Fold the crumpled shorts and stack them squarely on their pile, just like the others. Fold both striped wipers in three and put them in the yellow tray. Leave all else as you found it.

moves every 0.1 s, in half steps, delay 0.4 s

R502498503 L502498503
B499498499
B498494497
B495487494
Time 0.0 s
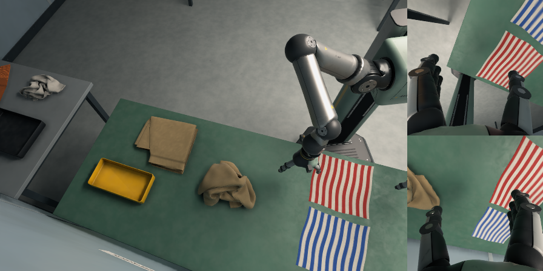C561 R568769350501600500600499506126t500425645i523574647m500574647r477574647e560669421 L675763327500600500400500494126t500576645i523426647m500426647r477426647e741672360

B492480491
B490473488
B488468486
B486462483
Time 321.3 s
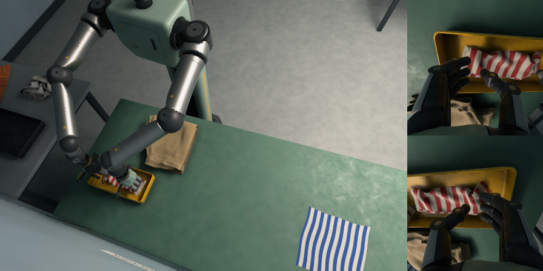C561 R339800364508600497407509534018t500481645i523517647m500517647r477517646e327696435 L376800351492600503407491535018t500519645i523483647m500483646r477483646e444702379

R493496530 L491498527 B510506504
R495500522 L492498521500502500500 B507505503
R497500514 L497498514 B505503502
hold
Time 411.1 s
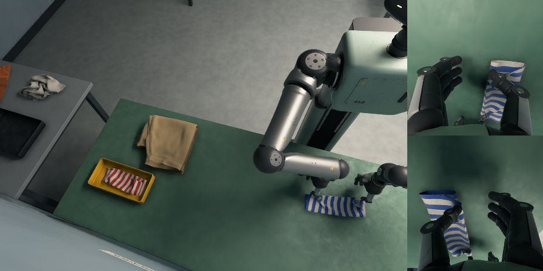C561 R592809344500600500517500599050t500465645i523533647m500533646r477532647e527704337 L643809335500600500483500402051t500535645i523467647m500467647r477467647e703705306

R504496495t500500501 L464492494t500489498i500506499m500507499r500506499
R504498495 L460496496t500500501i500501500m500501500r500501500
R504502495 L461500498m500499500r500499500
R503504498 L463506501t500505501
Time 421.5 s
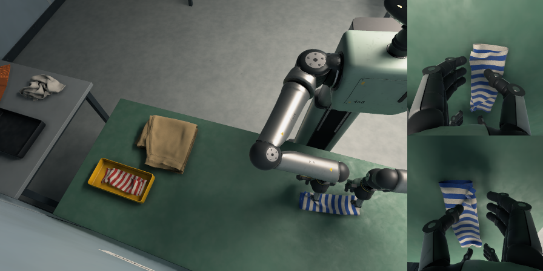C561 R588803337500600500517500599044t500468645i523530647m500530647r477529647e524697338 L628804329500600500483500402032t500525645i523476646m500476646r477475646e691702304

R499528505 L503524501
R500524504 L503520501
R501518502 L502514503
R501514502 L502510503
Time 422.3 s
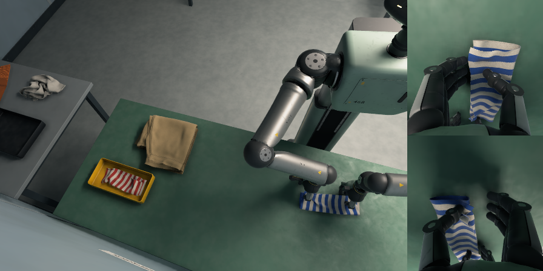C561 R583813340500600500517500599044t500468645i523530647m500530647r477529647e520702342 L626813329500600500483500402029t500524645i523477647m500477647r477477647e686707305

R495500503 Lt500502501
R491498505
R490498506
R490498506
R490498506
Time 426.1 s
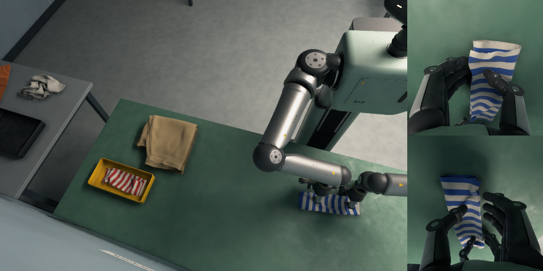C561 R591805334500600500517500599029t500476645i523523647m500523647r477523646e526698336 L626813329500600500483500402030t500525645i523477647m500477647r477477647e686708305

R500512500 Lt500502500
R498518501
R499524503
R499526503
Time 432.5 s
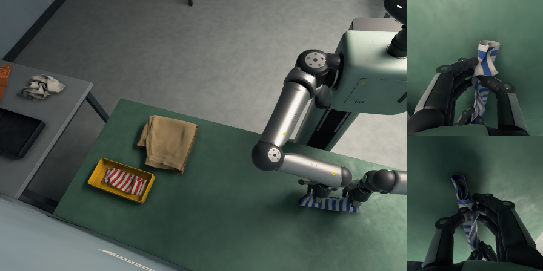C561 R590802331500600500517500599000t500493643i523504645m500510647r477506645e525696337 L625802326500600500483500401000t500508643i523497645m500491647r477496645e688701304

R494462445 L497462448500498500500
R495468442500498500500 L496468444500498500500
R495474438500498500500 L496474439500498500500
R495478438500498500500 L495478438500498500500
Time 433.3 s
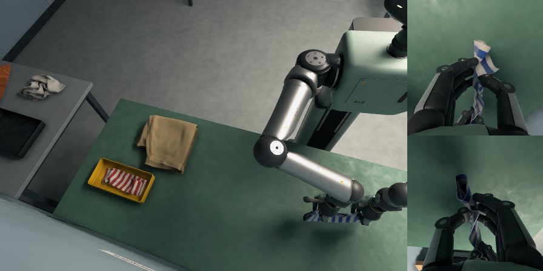C561 R587787309500600500514500599000t500493643i523504645m500510647r477506645e526685335 L624787304500600500486500401000t500508643i523497645m500491647r477496645e690685302

R494486433 L496488437
R494490436498498501500 L495490438500498500500
R493490434 L494490436498496501500e471492502
R493492434498498501500 L495490438
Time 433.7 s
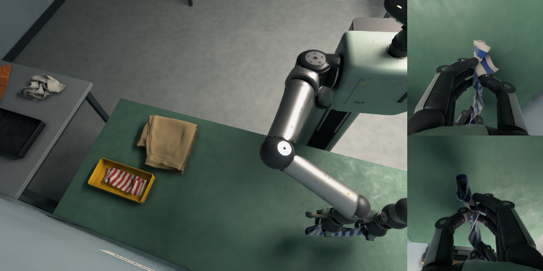C561 R586784294500600500512500599000t500493643i523504645m500510647r477506645e530682333 L622784290500600500488500401000t500508643i523497645m500491647r477496645e689683302

R494494440 L495492442498498501500
R496494451499498498500 L498496450500498500500
R498496462 L499498463
R498498473 L497498476
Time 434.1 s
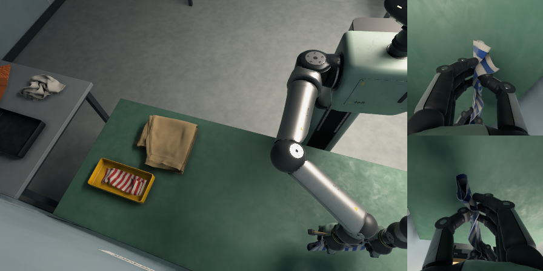C561 R585782279500600500511500599000t500493643i523504645m500510647r477506645e537680330 L621782276500600500489500401000t500508643i523497645m500491647r477496645e684681302

R497498488498500501500 L500498488
hold
hold
hold
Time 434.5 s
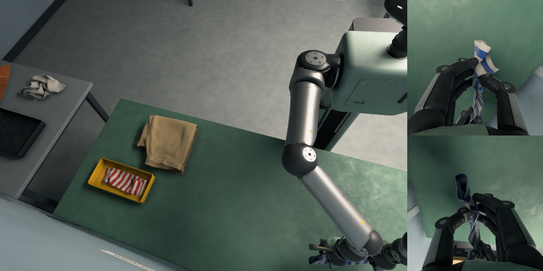C561 R584781268501600500509500600000t500493643i523504645m500510647r477506645e545681327 L620781265500600500490500400000t500508643i523497645m500491647r477496645e678681302

hold
hold
hold
R499500505
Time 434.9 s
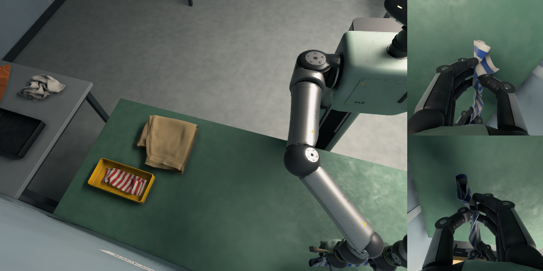C561 R584781267500600500509500600000t500493643i523504645m500510647r477506645e547681326 L620781264500600500490500400000t500508643i523497645m500491647r477496645e677681302

hold
hold
R499498503
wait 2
B500497499
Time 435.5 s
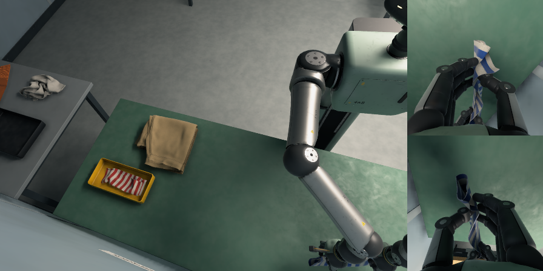C561 R583781267500600499509501600000t500493643i523504645m500510647r477506645e546681326 L620781264500600500490500400000t500508643i523497645m500491647r477496645e677681302

B500491499
B499485498
R493498504500500500500 B499480497
B499475495
B498470495
B498465494
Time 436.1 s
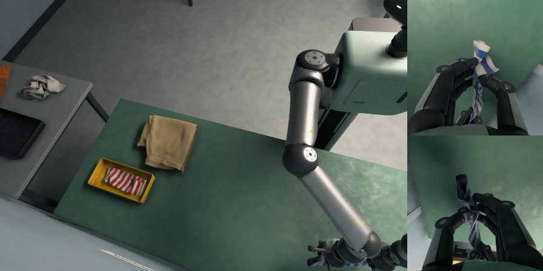C561 R582781268500600500509500600000t500493643i523504645m500510647r477506645e545681327 L618781265500600500490500400000t500508643i523497645m500491647r477496645e675681303

B498461493
B498457492
B497452492
B497448491
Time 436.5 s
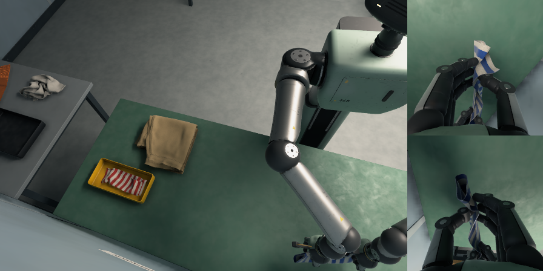C561 R568781271500600500511500599000t500493643i523504645m500510647r477506645e534681330 L604781268500600500489500401000t500508643i523497645m500491647r477496645e664681305

B497443490
B497440490
B496437489
B496436489
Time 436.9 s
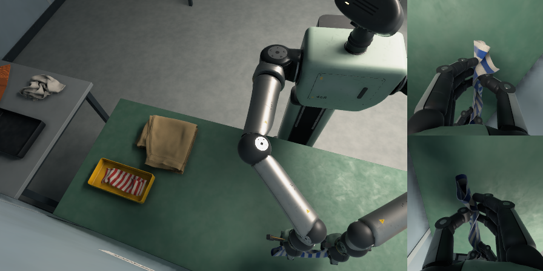C561 R545781277500600500513500599000t500493643i523504645m500510647r477506645e514681337 L582781273500600500486500401000t500508643i523497645m500491647r477496645e643681308

B496433488
B496430488
B496428488
B496428488
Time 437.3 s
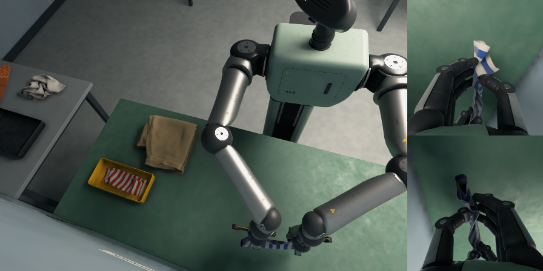C561 R515781287500600500516500599000t500493643i523504645m500510647r477506645e486681347 L551781281500600500483500401000t500508643i523497645m500491647r477496645e615681314

B496426487
B496426487
B495426487
B495426487
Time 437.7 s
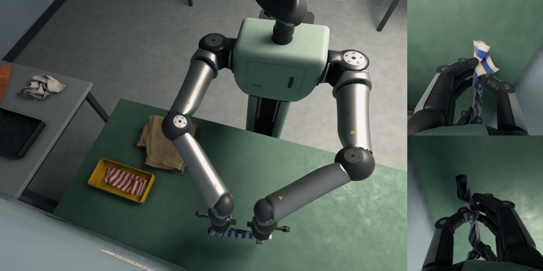C561 R481781299500600500520500598000t500493643i523504645m500510647r477506645e455681359 L516781292500600500480500402000t500508643i523497645m500491647r477496645e582681322

B496427487
B496427487
B496430488
B496432488
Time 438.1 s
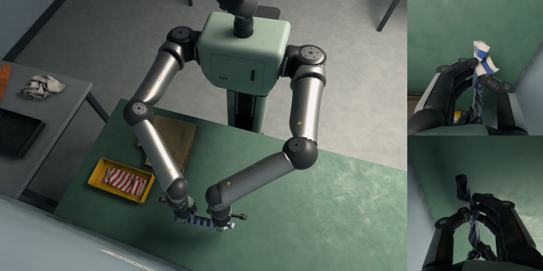C561 R445781312500600500524500597000t500493643i523504645m500510647r477506645e421681374 L480781304500600500476500403000t500508643i523497645m500491647r477496645e547681332

B496433488
B496437489
B497440490
B497442490
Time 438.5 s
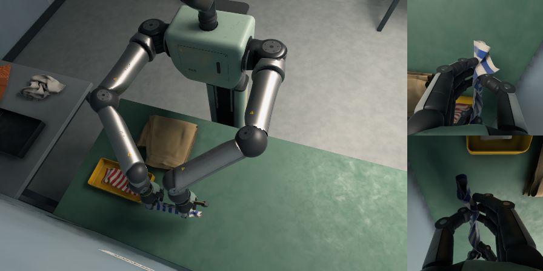C561 R410781327500600500528500596000t500493643i523504645m500510647r477506645e389681390 L445781318500600500472500404000t500508643i523497645m500491647r477496645e513681343

B497446491
B497451492
L504498502 B498455492
B498459493
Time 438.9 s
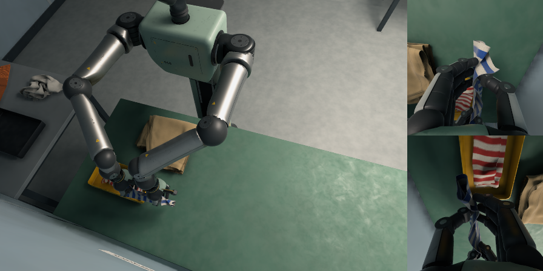C561 R381781341500600500531500595000t500493643i523504645m500510647r477506645e361681405 L416781330500600500469500405000t500508643i523497645m500491647r477496645e483681354

B498463494
B498468495
B499473495
B499478496
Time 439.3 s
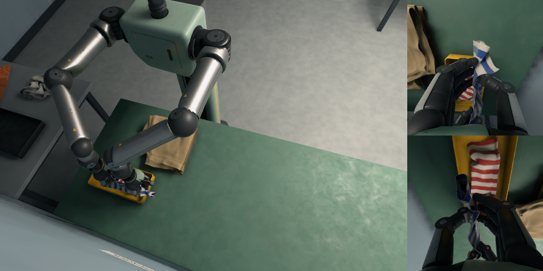C561 R358781353500600500533500594000t500493643i523504645m500510647r477506645e339681417 L393781341500600500467500406000t500508643i523497645m500491647r477496645e460681363

B499484497
B499489498
hold
hold
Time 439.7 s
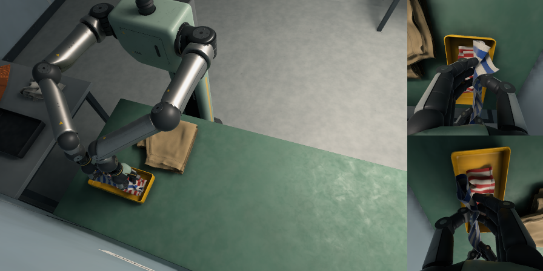C561 R344781360500600500535500594000t500493643i523504645m500510647r477506645e325681426 L379781348500600500465500406000t500508643i523497645m500491647r477496645e445681369

hold
hold
hold
hold
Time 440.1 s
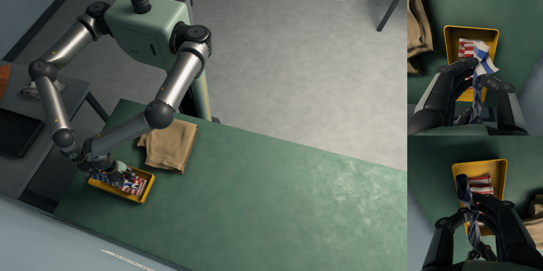C561 R340781363500600500535500594000t500493643i523504645m500510647r477506645e321681429 L375781350500600500465500406000t500508643i523497645m500491647r477496645e440681372

R498506501 L498506501
R497516499 L498516497
R498524497 L499524494
R497528495 L499528494
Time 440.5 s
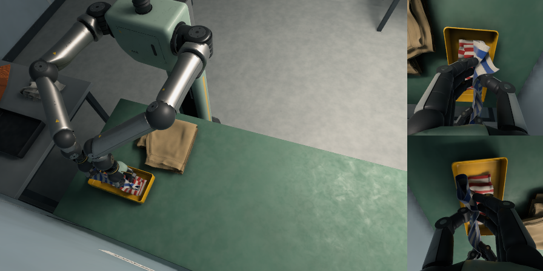C561 R341781362500600500535500594000t500493643i523504645m500510647r477506645e321681429 L375781350500600500465500406000t500508643i523497645m500491647r477496645e440681372

R496534498 L500536496
R498538501 L499538498
R499536503498500501500 L501536502497498499500
R500532504497500502500 L505532504496498500500
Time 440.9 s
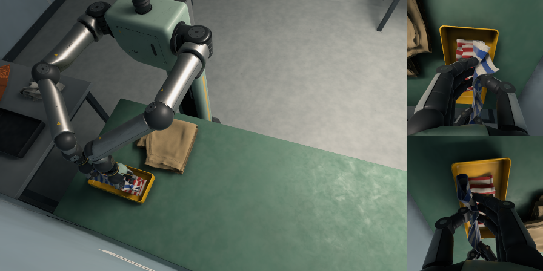C561 R340785361500600500535500594000t500493643i523504645m500510647r477506645e322683428 L374785349500600500465500406000t500508643i523497645m500491647r477496645e439683372

R502522511490500503500 L506522510490500503500
R506514517487500506500 L509514515487500506500
R508508521486500504500 L509508518487500506500
R506508522486500504500 L510506520487500506500
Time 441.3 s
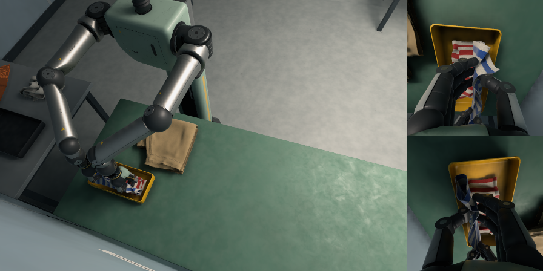C561 R340794361500600499535501594000t500493643i523504645m500510647r477506645e324689427 L374794348500600499466499406000t500508643i523497645m500491647r477496645e436689374

R505508520487500506500 L507508519486500504500
R506508517487500506500 L508510516486500504500
R506510517486500504500 L508510516487500506500
R506510517486500504500 L509510518487500506500
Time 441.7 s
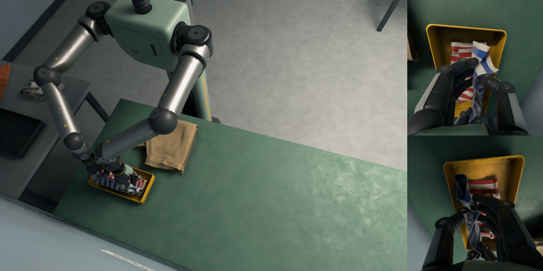C561 R341797364497599490535510593000t500493643i523504645m500510647r477506645e318690431 L375797351497600491465490407000t500508643i523497645m500491647r477496645e441690372

R507512519487500506500 L509512518485500507500
R508514521487500506500 L510512520487500506500
R507514519487500506500 L509514518489500505500
R506512517489500505500 L508514516489500505500
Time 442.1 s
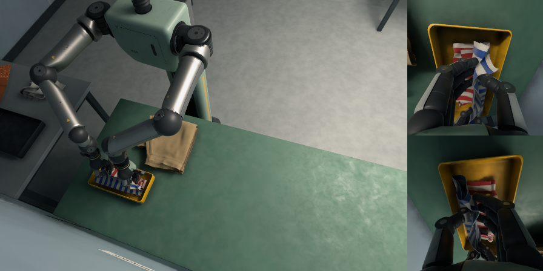C561 R342800367493598481534521592000t500493643i523504645m500510647r477506645e313691435 L376799354493598481466479408000t500508643i523497645m500491647r477496645e444691370

R504510514492500502500 L507510515490500503500
R503506512494500501500 L505506511494500501500
hold
R502500503
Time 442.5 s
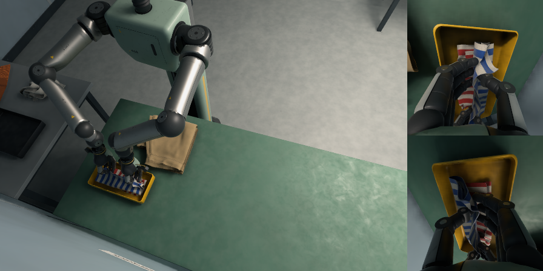C561 R343803370489595471533531589000t500493643i523504645m500510647r477506645e309693438 L377803357489595471467470411000t500508643i523497645m500491647r477496645e447693370

hold
hold
hold
Rt500501499i500503501m500497498r500503501 Lt500498499i500496501m500503498r500497500
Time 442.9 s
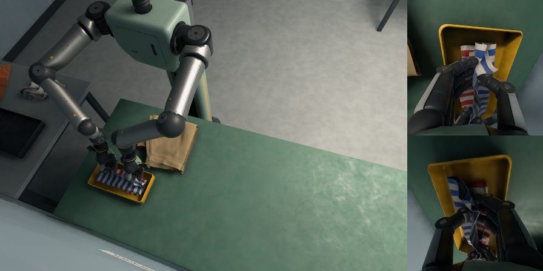C561 R344804372488594468533534588000t500493643i523504645m500510647r477506645e308694439 L378804359489594468467466412000t500508643i523497645m500491647r477496645e447694370

Rt500492501i500511502m500505499r500510502 Lt500508501i500488502m500495499r500489501
Rt500485502i500516502m500510500r500514502 Lt500514502i500483502m500489500r500485502
Rt500485502m500511500r500512501 Lt500515502m500488500r500487502
Rt500490501m500507500 Lt500510501m500492500r500492501
Rm500503500
hold
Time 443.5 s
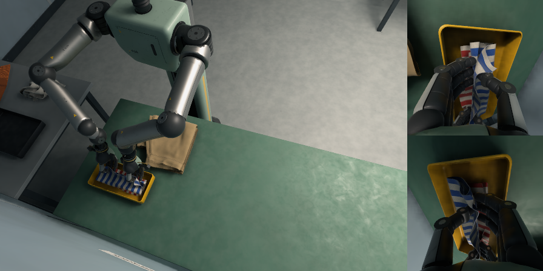C561 R344804372488594468533534588005t500490643i523510646m500512646r477511646e308694439 L378804359489594468467466412004t500511644i523490646m500489646r477490645e447694370

hold
hold
R501496502
L501496502
hold
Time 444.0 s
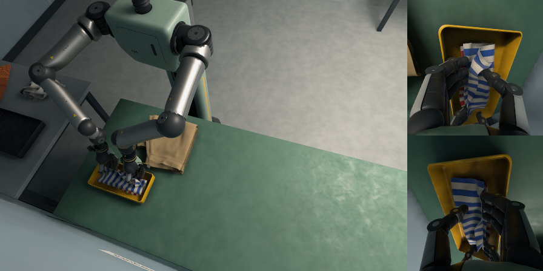C561 R344804372488594468533534588026t500477645i523521647m500521646r477521647e308694439 L378804359489594468467466412026t500523645i523479647m500479646r477479647e447694370

hold
hold
R501496502
hold
L501496502
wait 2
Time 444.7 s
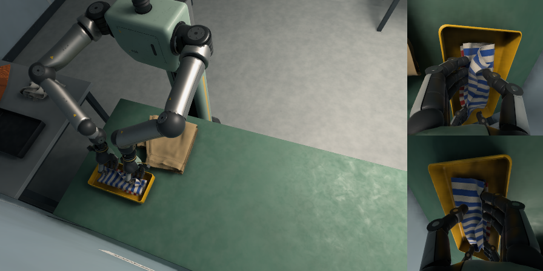C561 R344804372488594468533534588026t500477645i523521647m500521647r477521647e308694439 L378804359489594468467466412026t500523645i523479647m500479646r477479647e447694370

hold
hold
hold
R503498501
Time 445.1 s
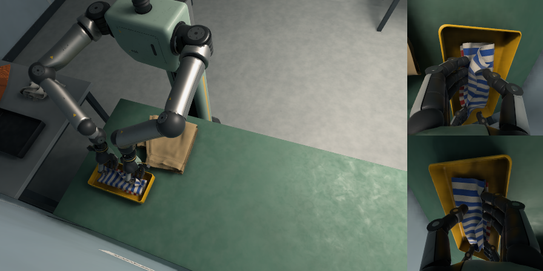C561 R344804372488594468533534588026t500477645i523521647m500521647r477521647e307694439 L378803359489594468467466412026t500523645i523479647m500479646r477479647e447694370

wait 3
R502490508503500498500t500497500i500504500m500504500r500504500 L505492509502500499500t500503500i500496500m500496500r500496500
R506484513506500499500t500493500i500507500m500507500r500507500 L506486513506500499500t500507500i500493500m500493500r500493500
R506478513510500497500 L507480515510500497500
R507478515513500494500 L506476513513500494500
R503476510514500496500 L505474511516500495500
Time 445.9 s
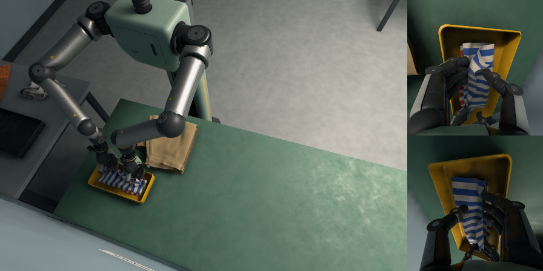C561 R344804372488594468533534588026t500477645i523521647m500521647r477521647e308694439 L378803359489594468467466412026t500523645i523479647m500479646r477479647e447694370

R504474507516500495500 L504474507516500495500
R501472502516500495500 L503474501515500493500
R496472498516500495500 L502474496515500493500
R493474493513500494500 L501474490514500496500
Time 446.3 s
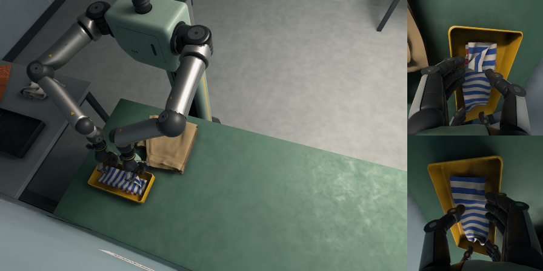C561 R345800374491596474534527590038t500471645i523527647m500527647r477527647e307691439 L379800362491596474466473410038t500529645i523473647m500473646r477473647e448692370

R488476488511500495500 L501476483512500497500
R488482488510500497500 L503482482510500497500
R490486492508500498500 L503486486507500496500
R495492496 L501490495
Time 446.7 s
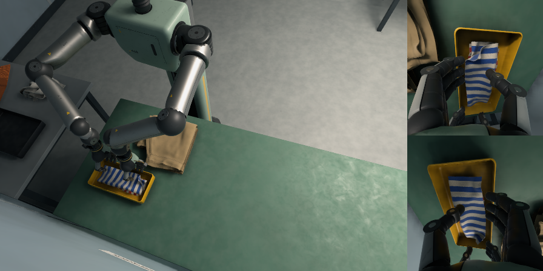C561 R345794375495599486534515593040t500470645i523528647m500528647r477528647e309688437 L380795362495599486465485407040t500530645i523472647m500472646r477472647e448689369

L500496500
hold
hold
hold
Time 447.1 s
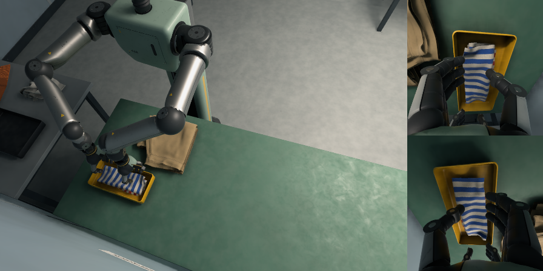C561 R342791372498600493535507593040t500470645i523528647m500528647r477528647e311686436 L380791358498600493465493407040t500530645i523472647m500472646r477472647e448687369

hold
hold
L503498501e494494501
hold
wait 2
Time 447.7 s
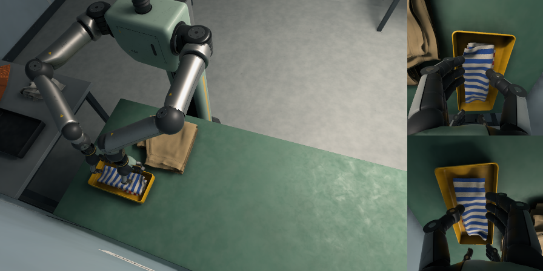C561 R342790372498600493535507594040t500470645i523528647m500528647r477528647e311686435 L380791358498600493465493407040t500530645i523472647m500472646r477472647e447686369

R502490503t500498500i500502500m500502500r500502500 L504492502t500501500i500498500m500498500r500498500
R503484505t500495500i500505500m500505500r500505500 L506484506t500505500i500495500m500495500r500495500
R505476509502500499500t500492500i500509500m500508500r500508500 L509476506t500508500i500492500m500492500r500492500
R506472510t500489500i500511500m500511500r500510500 L511472510502500499500t500511500i500489500m500490500r500490500
